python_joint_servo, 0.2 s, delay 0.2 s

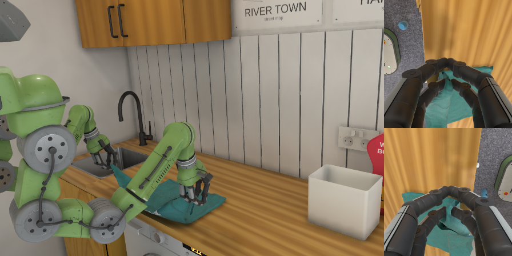R joints 8 -18 70 79 127 151 -69, 511 -224 1044, 31 10 -95, -95 -4 -31, 0, tips 18 -4 147, 18 6 148, -18 10 147, -18 -6 148. L joints 19 -22 69 86 78 -157 -122, 476 291 1044, 32 -7 -95, 95 8 31, 0, tips 18 3 147, 18 -6 149, -18 -5 148, -18 10 148. Torso joints 758. Base. Camera -171 -996 1567, 64 72 -27, 74 -67 -8
right.servo_j([0.148, -0.320, 1.227, 1.381, 2.216, 2.629, -1.208])
right.gripper.move(0.000)
right.move_thumb(0.018, -0.004, 0.147)
right.move_index(0.018, 0.006, 0.148)
right.move_middle(-0.018, 0.010, 0.147)
right.move_ring(-0.018, -0.006, 0.148)
left.servo_j([0.338, -0.386, 1.212, 1.493, 1.369, -2.734, -2.125])
left.gripper.move(0.000)
left.move_thumb(0.018, 0.003, 0.147)
left.move_index(0.018, -0.006, 0.149)
left.move_middle(-0.018, -0.005, 0.148)
left.move_ring(-0.018, 0.010, 0.148)
torso.move(0.758)
base.move(0.000, 0.000, 0.000)

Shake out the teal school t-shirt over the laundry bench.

right.servo_j([0.159, -0.324, 1.227, 1.408, 2.227, 2.624, -1.202])
right.move_thumb(0.018, 0.023, 0.130)
right.move_index(0.018, -0.033, 0.121)
right.move_middle(-0.018, -0.027, 0.123)
right.move_ring(-0.018, 0.033, 0.121)
left.servo_j([0.331, -0.386, 1.206, 1.521, 1.360, -2.720, -2.129])
left.move_thumb(0.018, -0.024, 0.131)
left.move_index(0.018, 0.034, 0.121)
left.move_middle(-0.018, 0.032, 0.121)
left.move_ring(-0.018, -0.028, 0.123)
